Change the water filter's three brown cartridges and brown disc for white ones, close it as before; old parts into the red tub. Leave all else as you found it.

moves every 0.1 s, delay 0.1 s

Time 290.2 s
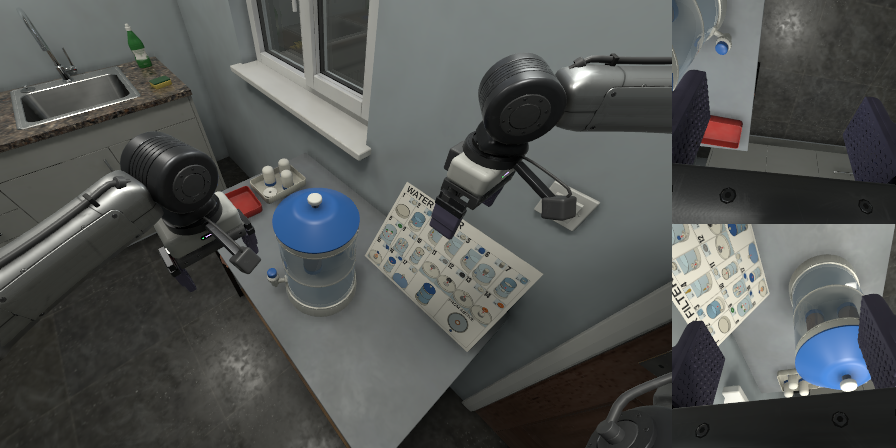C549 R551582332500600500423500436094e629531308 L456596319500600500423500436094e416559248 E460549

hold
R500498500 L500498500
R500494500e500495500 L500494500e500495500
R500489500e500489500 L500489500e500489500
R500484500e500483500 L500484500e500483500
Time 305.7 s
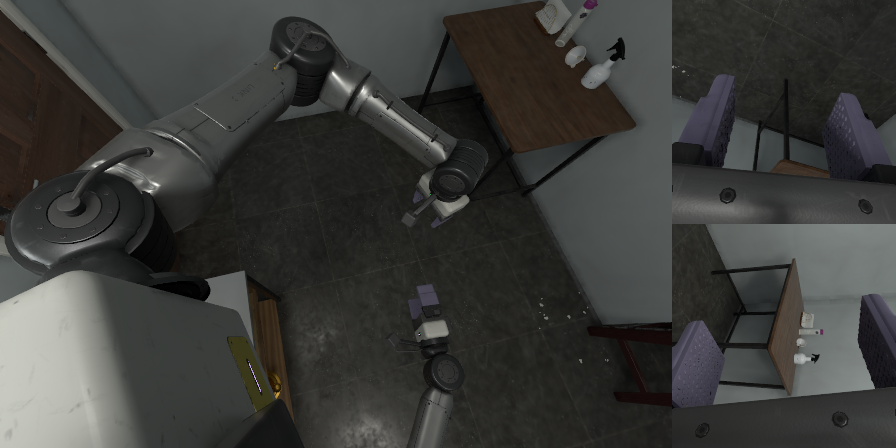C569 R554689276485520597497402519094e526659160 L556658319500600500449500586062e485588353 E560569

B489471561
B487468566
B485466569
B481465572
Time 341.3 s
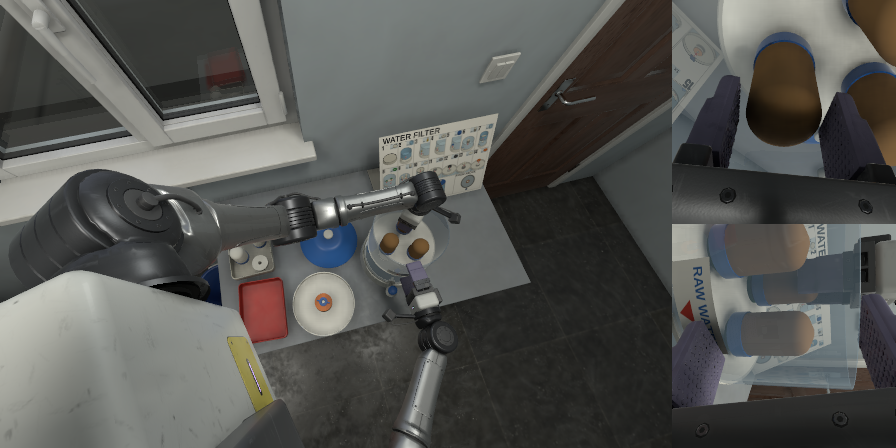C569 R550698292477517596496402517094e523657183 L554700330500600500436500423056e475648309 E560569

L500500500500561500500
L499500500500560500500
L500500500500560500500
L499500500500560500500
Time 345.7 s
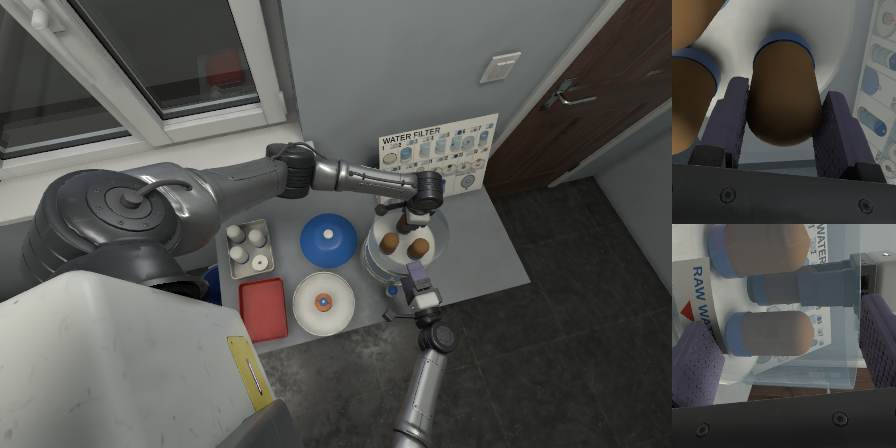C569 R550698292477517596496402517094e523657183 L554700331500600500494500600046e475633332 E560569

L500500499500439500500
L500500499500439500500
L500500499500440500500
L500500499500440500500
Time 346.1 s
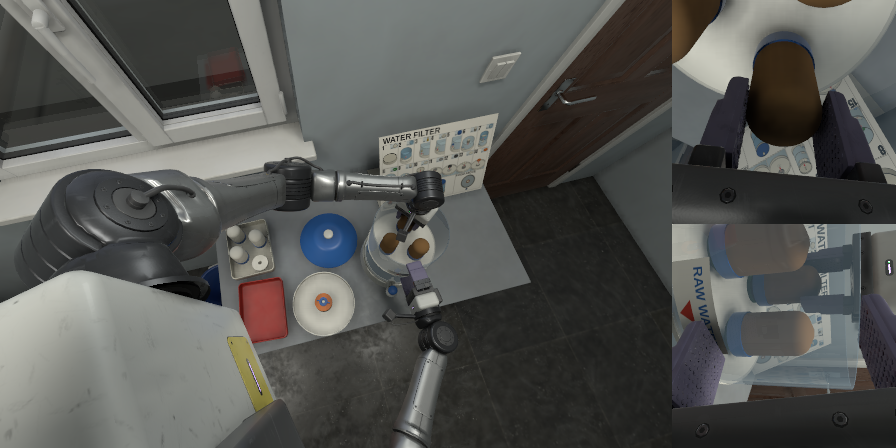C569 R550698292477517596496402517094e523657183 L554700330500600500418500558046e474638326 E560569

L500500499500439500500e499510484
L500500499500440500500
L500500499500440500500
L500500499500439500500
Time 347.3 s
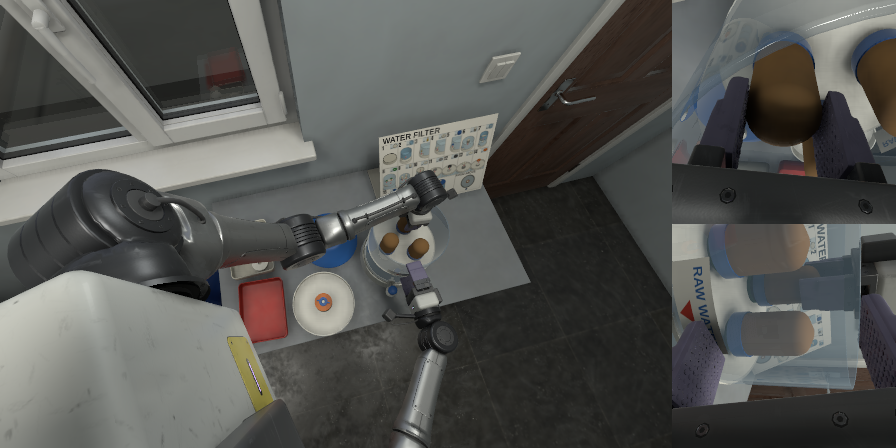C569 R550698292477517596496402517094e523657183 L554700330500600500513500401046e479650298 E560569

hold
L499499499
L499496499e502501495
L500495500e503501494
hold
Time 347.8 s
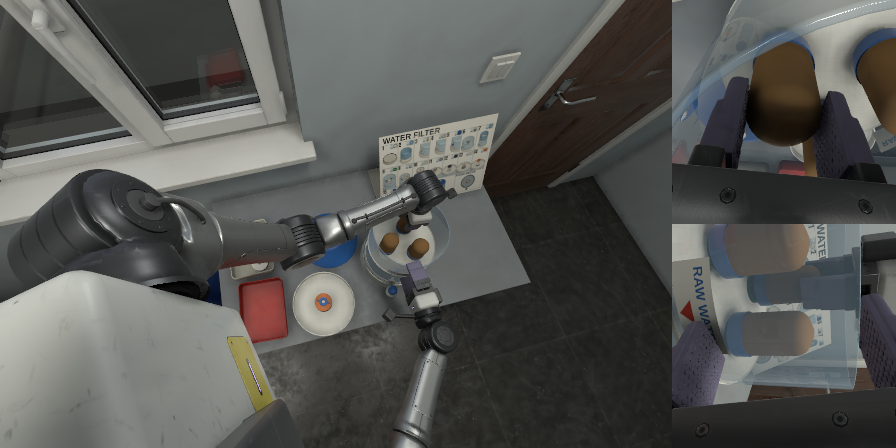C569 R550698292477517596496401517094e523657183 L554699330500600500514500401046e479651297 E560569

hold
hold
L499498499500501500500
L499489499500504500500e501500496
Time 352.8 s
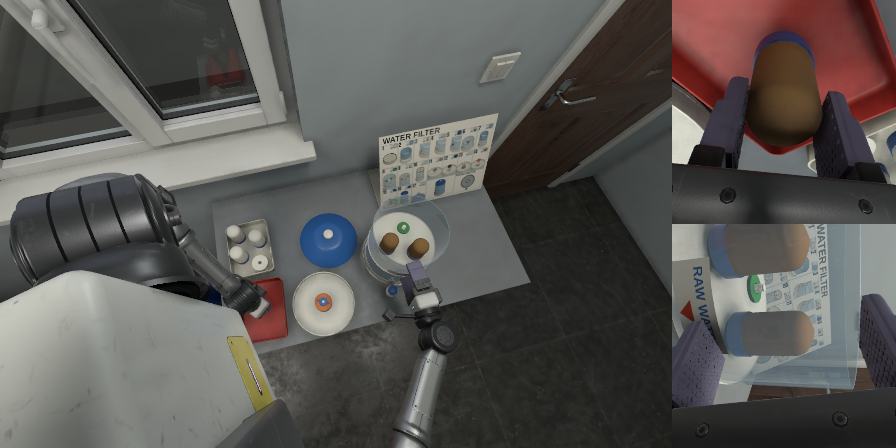C569 R550698292477517596496402517094e523657183 L437743275500600500420500560046e398637315 E560569

hold
hold
hold
hold
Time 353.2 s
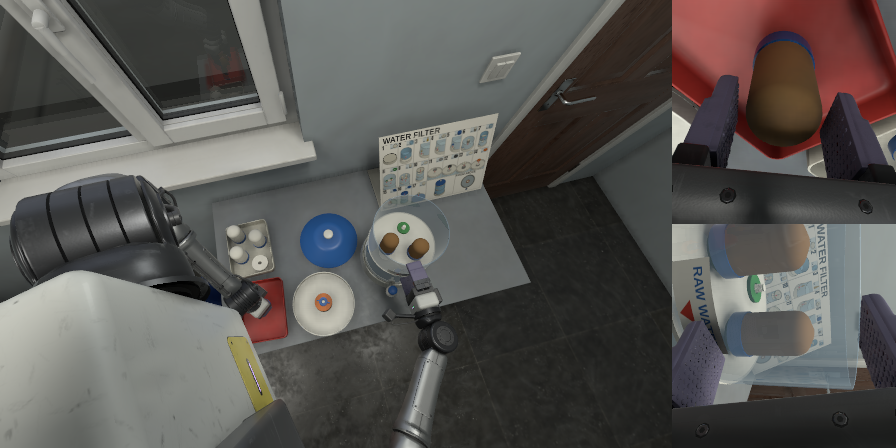C569 R550698292477517596496402517094e523657183 L437744275500600500420500560058e398638314 E560569

L500495500
L500488500
L499480500
L498474502500500500504
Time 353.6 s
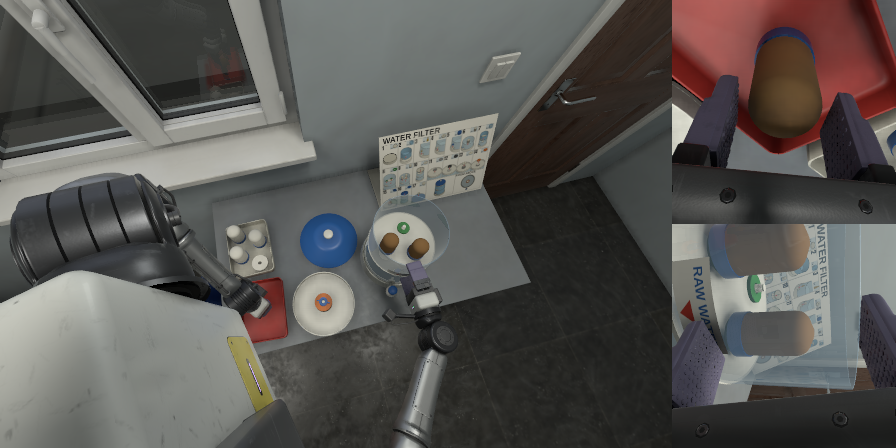C569 R550698292477517596496402517094e523657183 L437742276500600500420500560058e397636316 E560569

L496476517
L494483533
L492492546e502475532
L491499551
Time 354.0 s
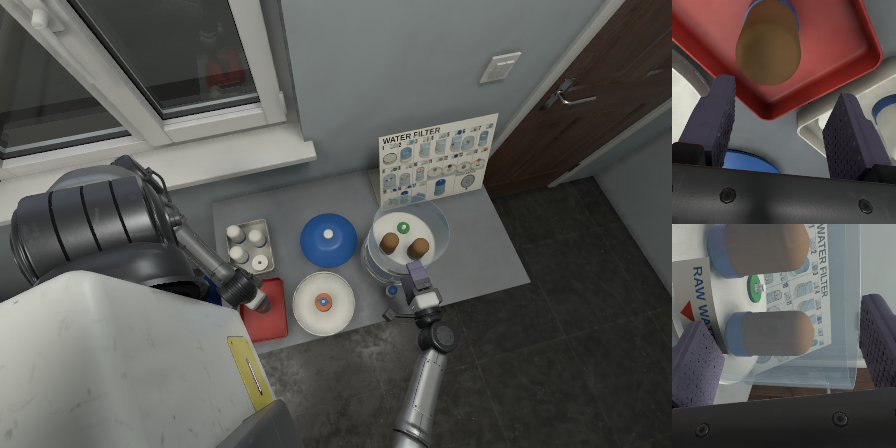C569 R550698292477517596496402517094e523657183 L436732283500600500420500560062e394629323 E560569

L491502553
L491503552
L491503552
L491503553
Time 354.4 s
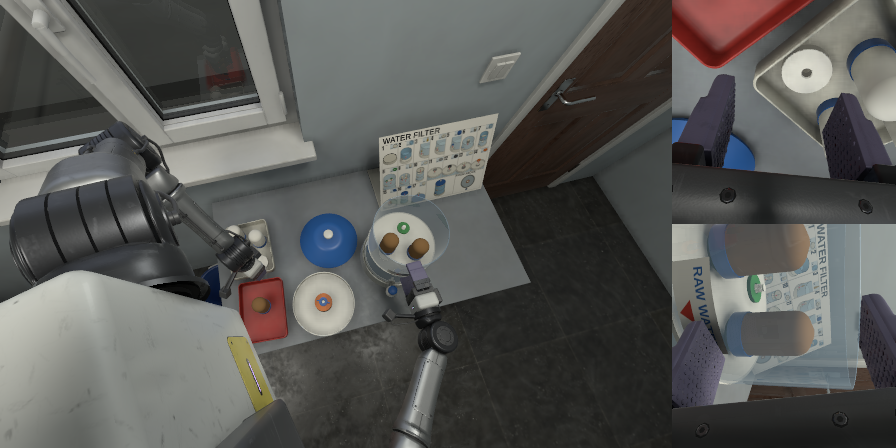C569 R550698292477517596496402517094e523657183 L433732305500600500420500560062e396619335 E560569

L491502551
L492502549
L493502539
L495501528
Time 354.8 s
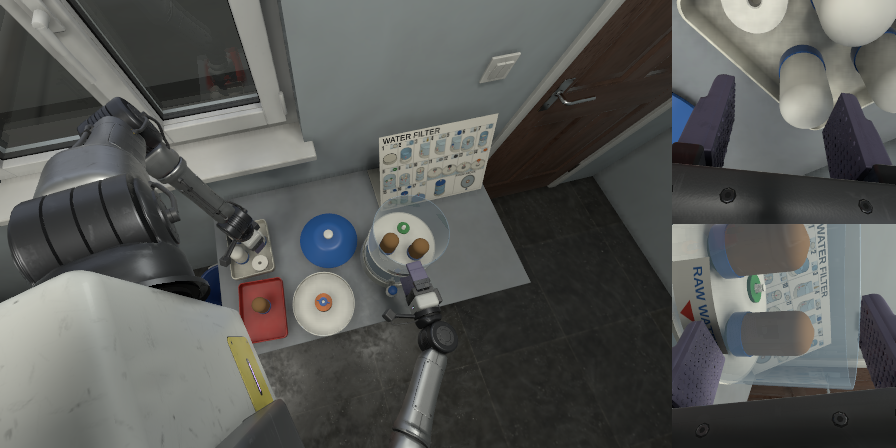C569 R550698292477517596496402517094e523657183 L430733327500600500420500560062e399613342 E560569

L497501513
L499501504500500500500
hold
L499500499
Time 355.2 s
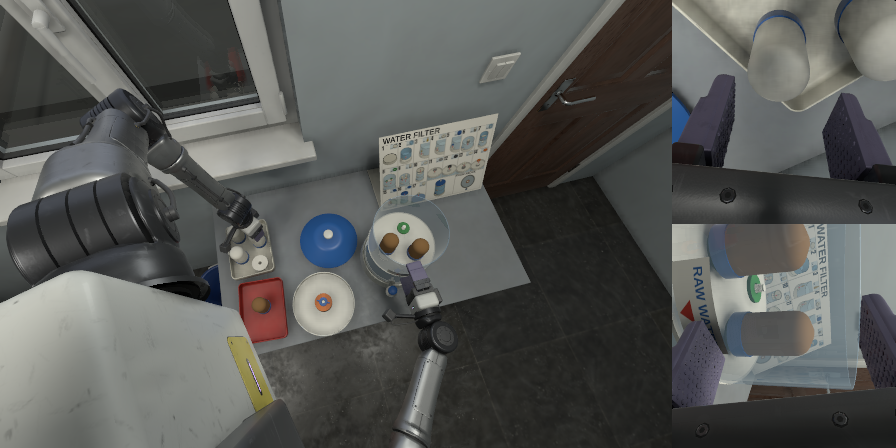C569 R550698292477517596496402517094e523657183 L428734335500600500420500560062e401611344 E560569

hold
hold
hold
L499500499
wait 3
L501510498
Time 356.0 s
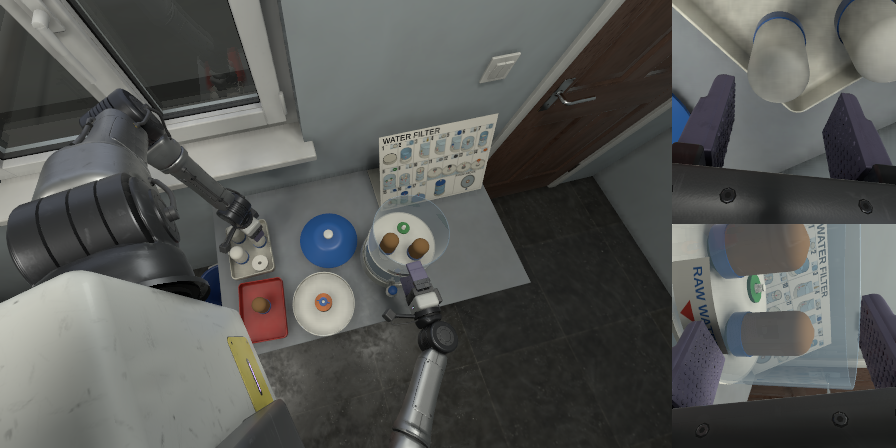C569 R550698292477517596496402517094e523657183 L428734335500600500420500560062e401611344 E560569

L502520497
L502525496e511521492
L500522499500500500473
L500513500
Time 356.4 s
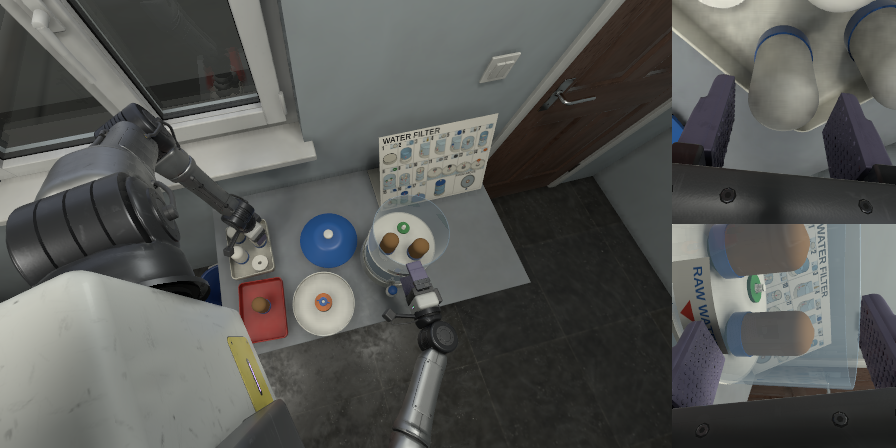C569 R550698292477517596496402517094e523657183 L429742334500600500420500560062e403617341 E560569

hold
L499500500
hold
hold
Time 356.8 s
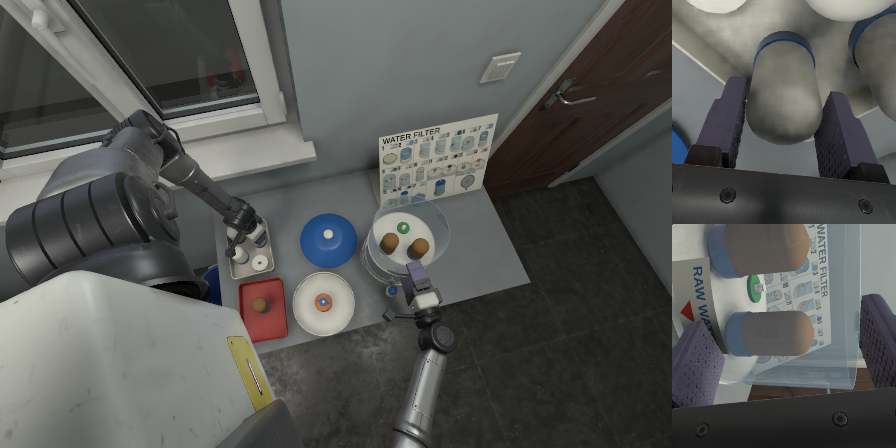C569 R550698292477517596496402517094e523657183 L429744334500600500420500560047e405620340 E560569

hold
hold
L499498500
L499489500
L500476500
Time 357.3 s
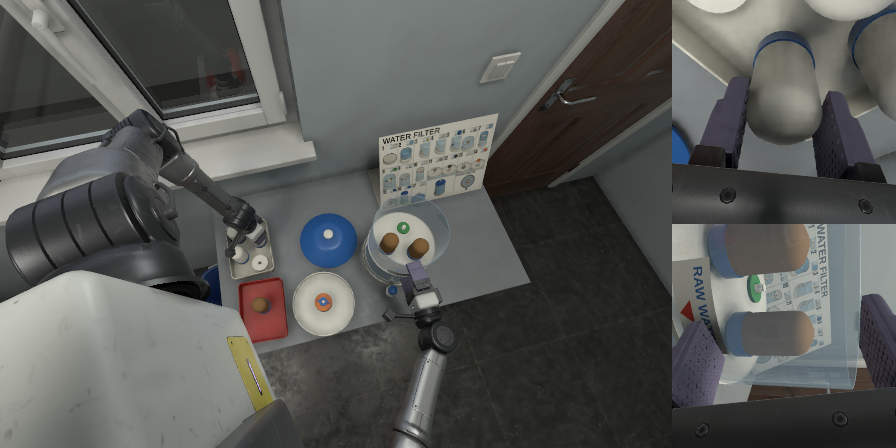C569 R550698292477517596496402517094e523657183 L429743334500600500420500560046e405620340 E560569

L499461500
L501449499
L508445498500497500500
L518448497500494500500
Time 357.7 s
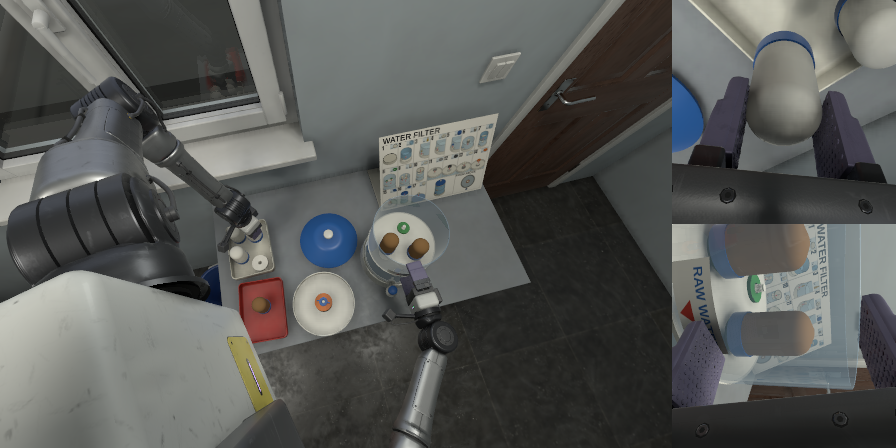C569 R550698292477517596496402517094e523657183 L430725334500600500420500559046e400607346 E560569

L532457496499490500500
L542464495499486500500
L548469494500484500500
L548471494500484500500
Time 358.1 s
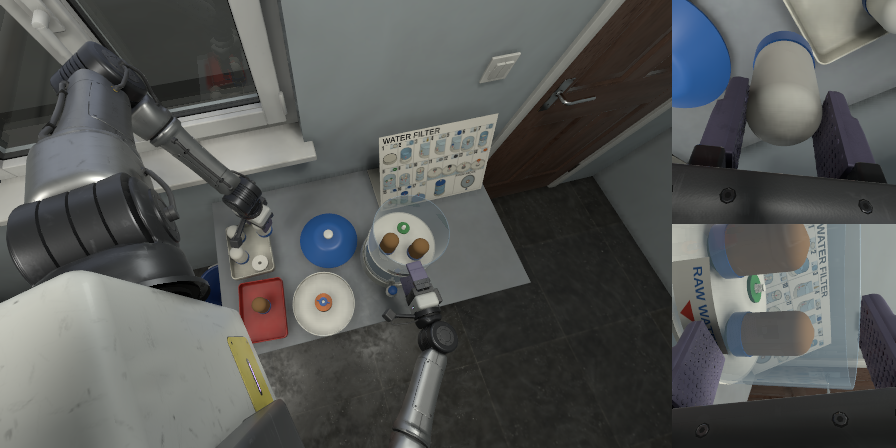C569 R550698292477517596496402517094e523657183 L444707332500600500411500545046e400595352 E560569

L549471493500484499500
L549471494500484499500
L549471494500484500500
L549471494500484500500e518517502
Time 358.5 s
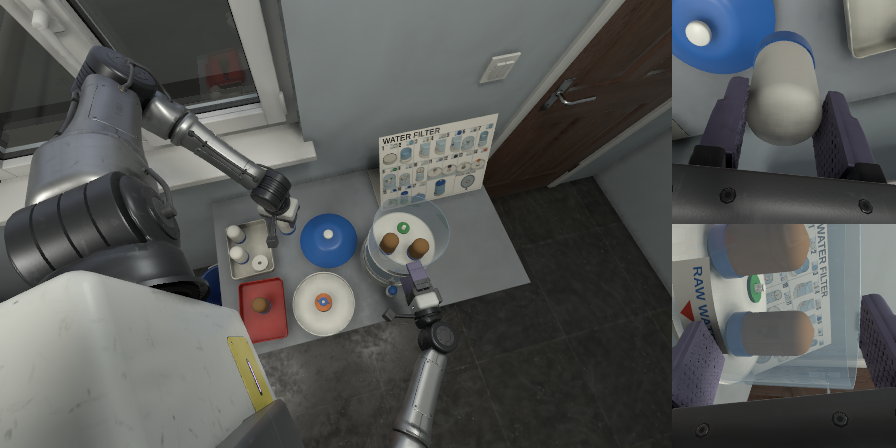C569 R550698292477517596496402517094e523657183 L465694329500600500402500522046e404597353 E560569

L549471494500484500500
L548471494500484500500
L548472494500484500500
L549471494500483500500
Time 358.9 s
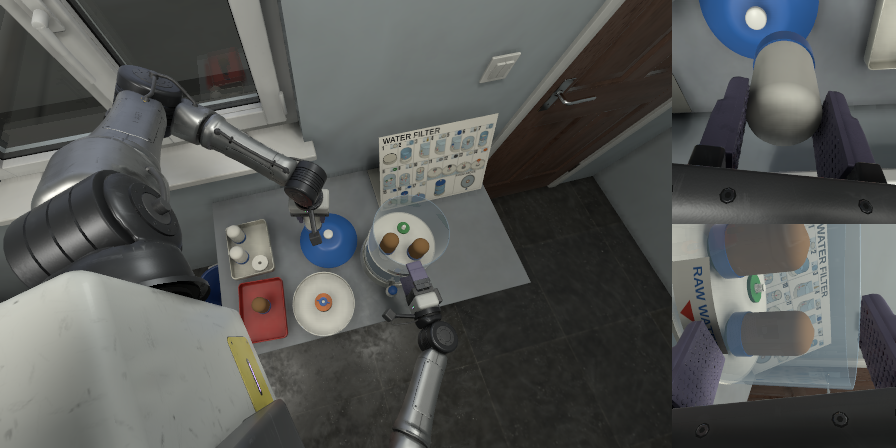C569 R550698292477517596496402517094e523657183 L486682327500600500400500498046e413606353 E560569

L549471494500484499500
L549472495500484499500
L550476497500484500500
L553480500500483500500e550520494
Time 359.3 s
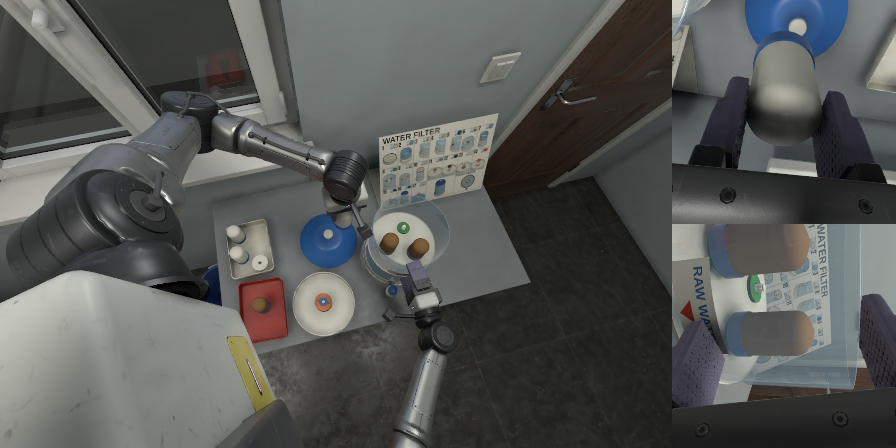C569 R550698292477517596496402517094e523657183 L508669324500600500404500474046e428617351 E560569

L554489504500483500500e551516492
L556496509500484500500e551514489
L556500510500484500500e551511487
L555501511500483499500
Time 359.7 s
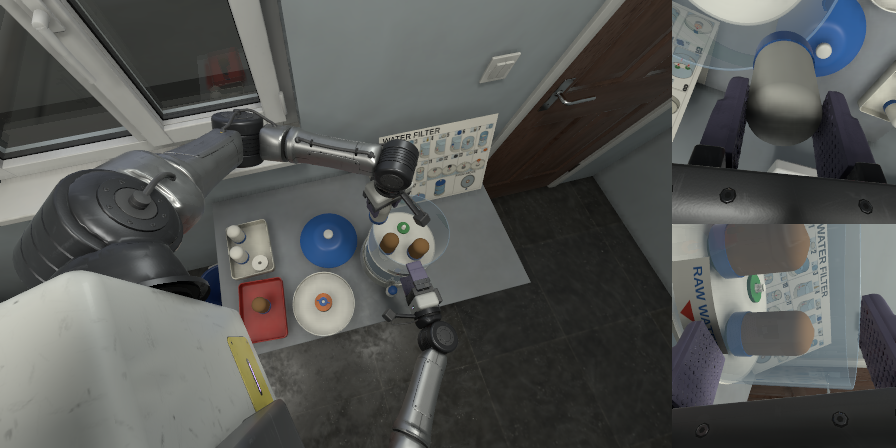C569 R550698292477517596496402517094e523657183 L532665326499600500413499451046e450625347 E560569

L552509511501479499500
L546520510501472500500
L529537505500464500500
L511550502501459499500
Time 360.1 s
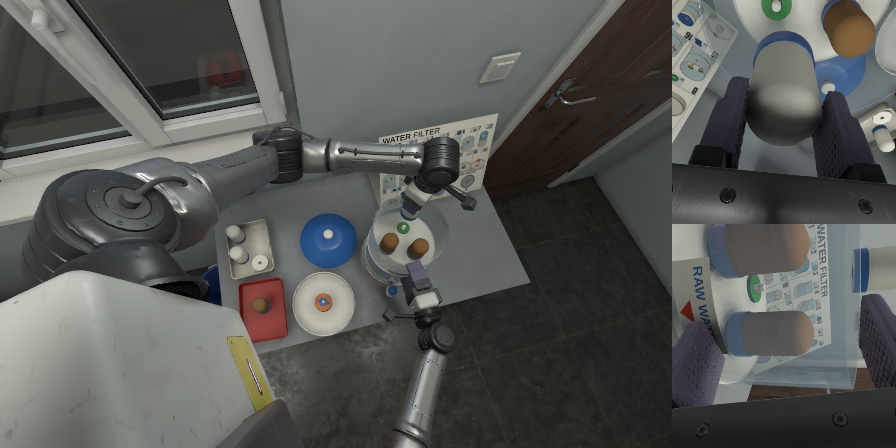C569 R550698292477517596496402517094e523657183 L553671330499600499437499423046e470629339 E560569

L500556501501458499500
L498551501501462499500e500528465
L498539501501474500500e501524466
L497529499500486500500e501517474
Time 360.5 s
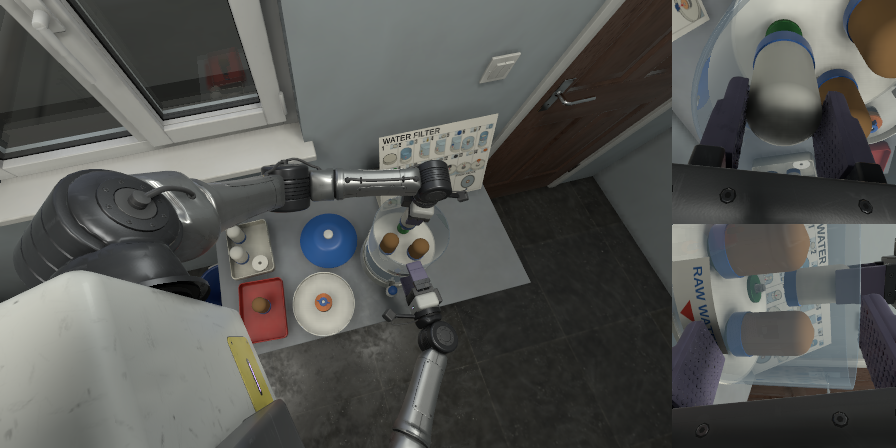C569 R550698292477517596496402517094e523657183 L555692330500600499489499401046e473639326 E560569

L498520501e501511482
L498516500e501509485
L499509500e501505490
L498504500
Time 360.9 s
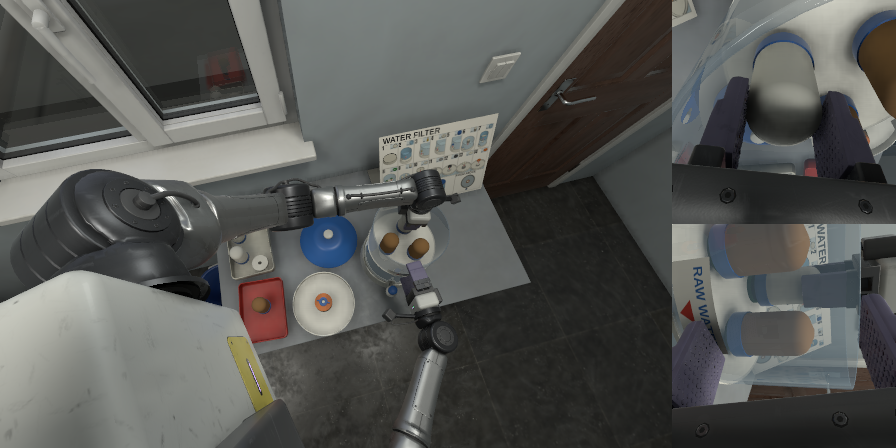C569 R550698292477517596496402517094e523657183 L554700331500600500496500400046e474645317 E560569

hold
hold
L499502500500523500500
L499502500500547500500
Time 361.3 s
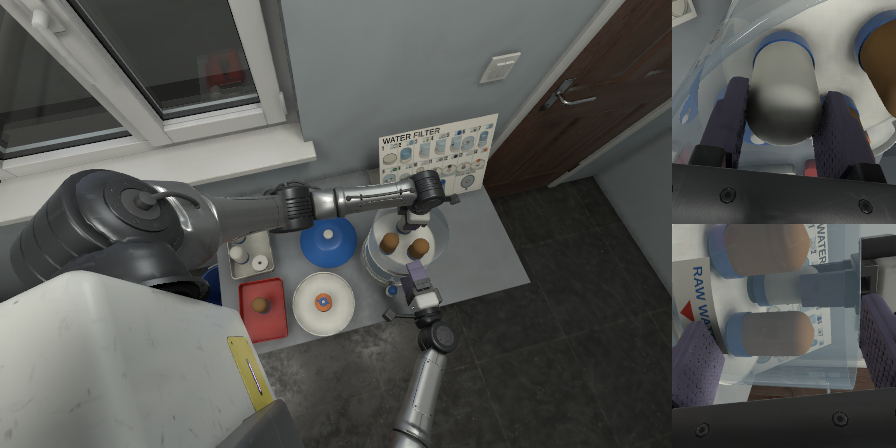C569 R550698292477517596496402517094e523657183 L554700331500600500493500400046e474645315 E560569

L499502500500557500500
L499502500500558500500e499488520
L499501500500557500500
L499501500500558500500
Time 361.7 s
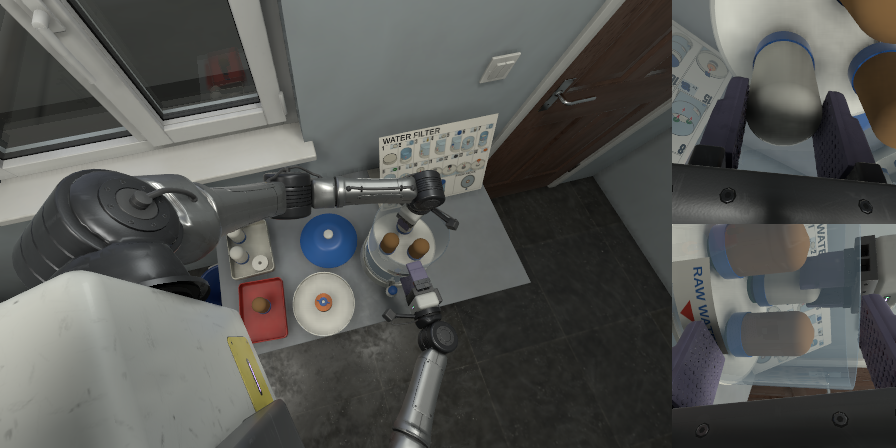C569 R550698292477517596496402517094e523657183 L554700331500600499422500438046e474641322 E560569

L499501500500558500500
L499501500500558500500e501487516
L499501500500557500500
L499501500500557499500
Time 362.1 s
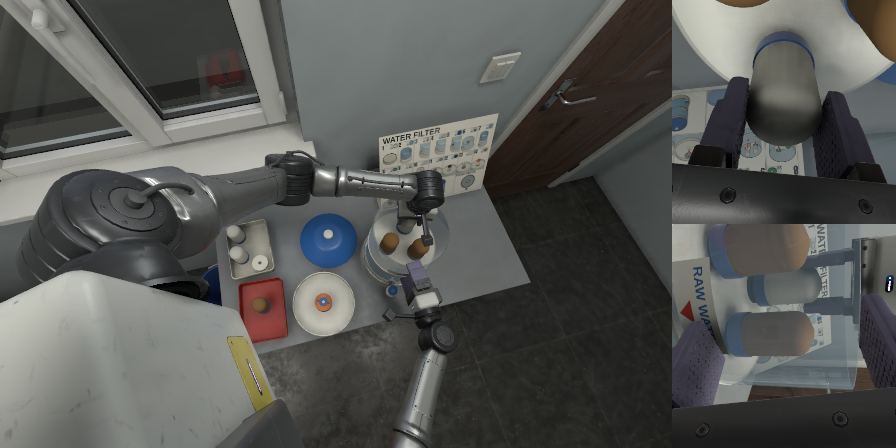C569 R550698292477517596496402517094e523657183 L554700331500600500402500518046e474636329 E560569

L499501500500557499500
L499501500500557499500
L499501500500557499500e503487512
L499500500500557500500
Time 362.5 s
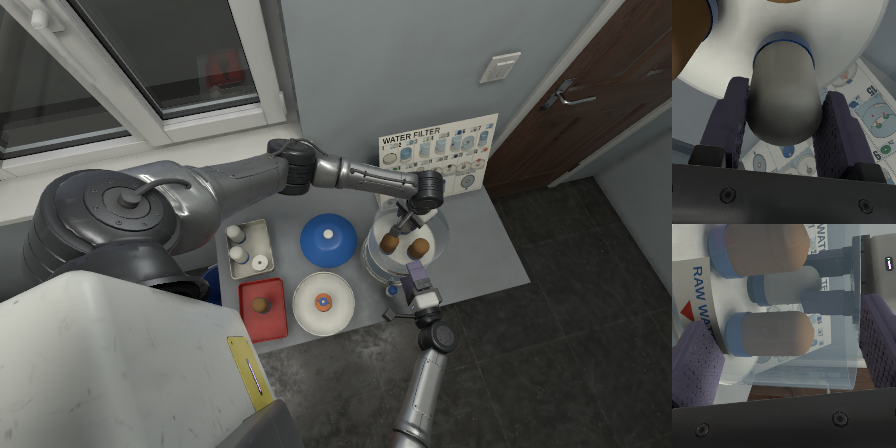C569 R550698292477517596496402517094e523657183 L554700331500600500448500586046e476631334 E560569

L499500500500557500500
L499500500500557500500
L499500500500557500500
L499500500500557500500
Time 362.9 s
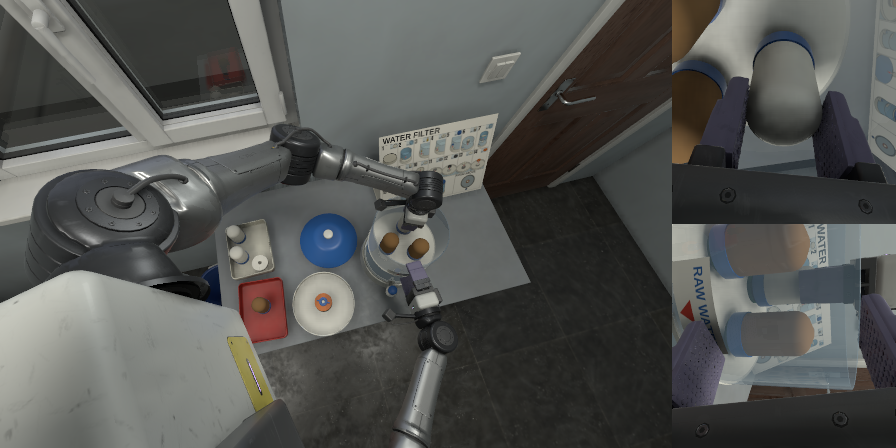C569 R550698292477517596496402517094e523657183 L554700331500600500530500595046e477627338 E560569

L499500500500557500500
L499500500500557500500e506488507
L499500499500557500500
L499500500500557500500
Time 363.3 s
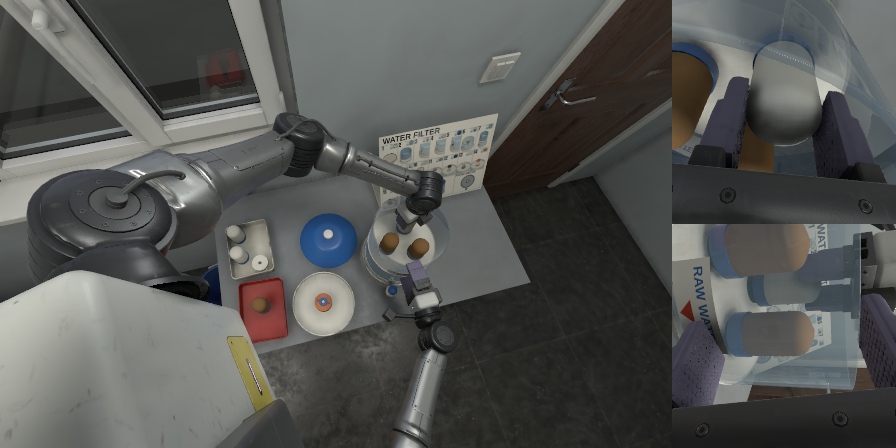C569 R550698292477517596496402517094e523657183 L554700331500600500591500541046e479622340 E560569

L499500500500557500500
L499500500500557500500
L499500500500558500500
L499500499500557500500
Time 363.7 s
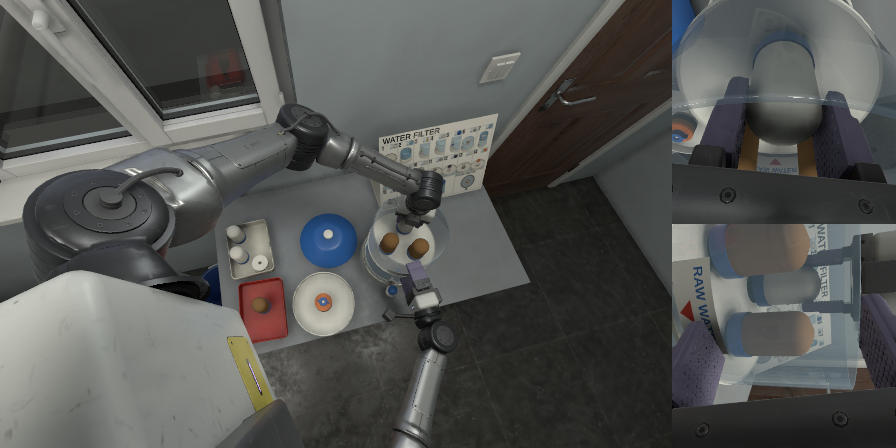C569 R550698292477517596496402517094e523657183 L554700331500600500591500458046e481619342 E560569

L499500499500557500500
L499500500500557500500e506490504
L499499500500557500500
L499499500500553500500
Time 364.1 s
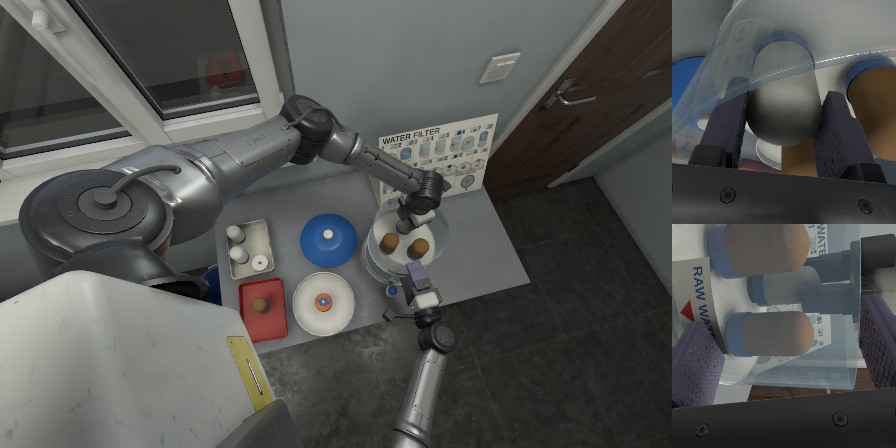C569 R550698292477517596496402517094e523657183 L554701331500600500529500404046e483615344 E560569

L499499500500534500500
hold
L499499500500502500500
hold
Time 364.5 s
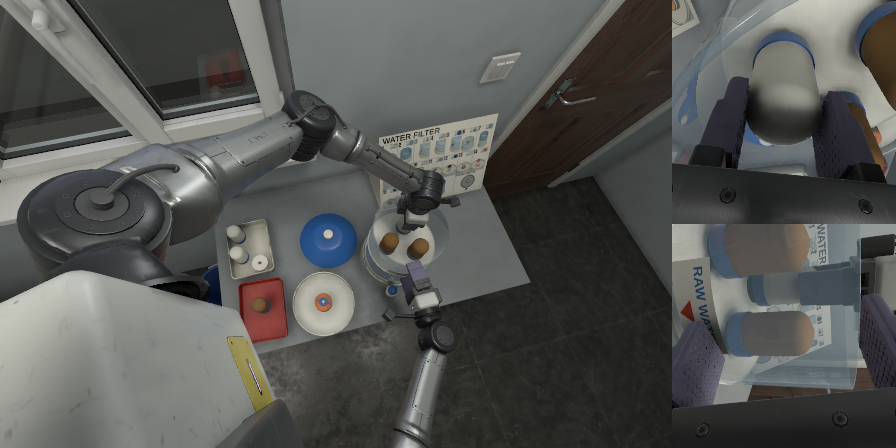C569 R550698292477517596496402517094e523657183 L554701331500600500489500401046e484613344 E560569

L500500500500500500510
hold
hold
hold
L499500499500496500500
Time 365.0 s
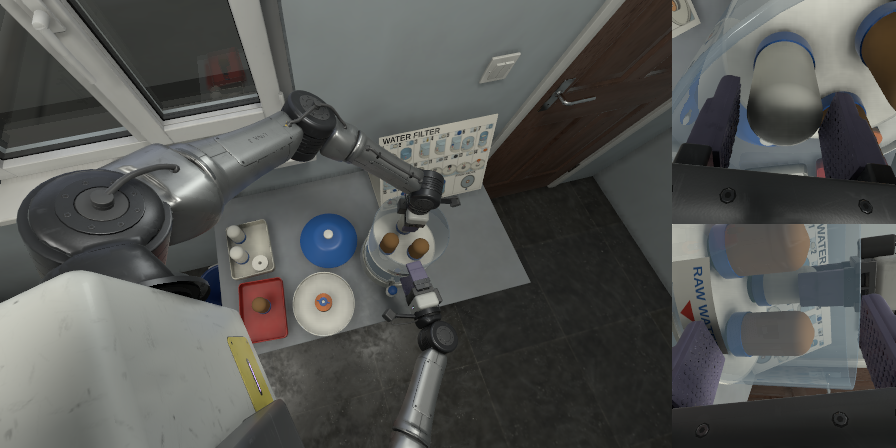C569 R550698292477517596496402517094e523657183 L554700331500600500489500401056e484613344 E560569

L499500499500475500500
L499501499500453500500
L499501499500442500500e497506498
L500500499500439500500
